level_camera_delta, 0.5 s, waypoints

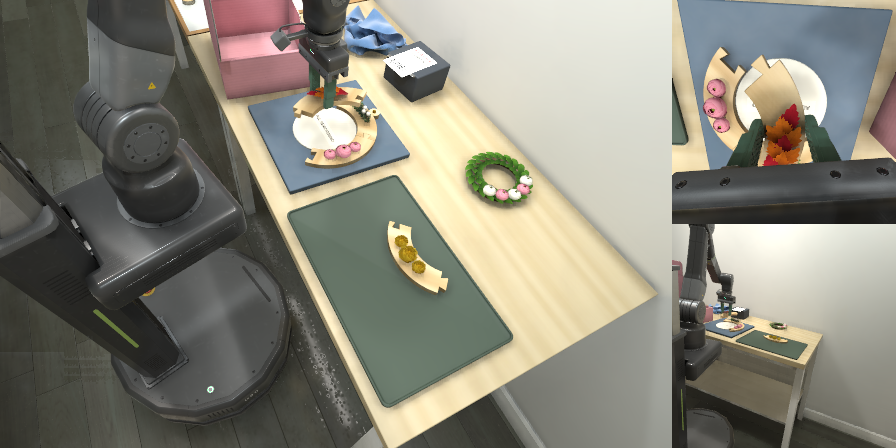R 5 555 694, 0 100 -1, -54 1 84, 44. Base. Camera 665, 5 83 55, 100 -6 0

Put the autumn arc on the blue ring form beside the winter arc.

R489531531501494501490 B500500500
